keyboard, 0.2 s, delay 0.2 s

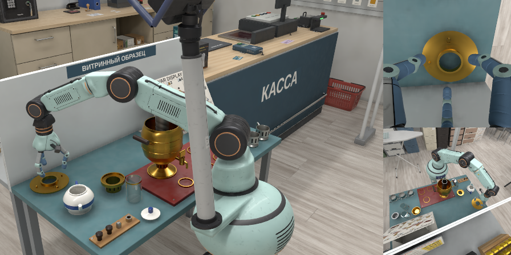R -512 811 1263, 1 100 0, -97 1 -25, 82, tips 0 -49 147, 42 24 147, -42 25 147. Base. Camera 879, 2 44 90, 100 -3 0

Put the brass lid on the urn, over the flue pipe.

> f7 w1
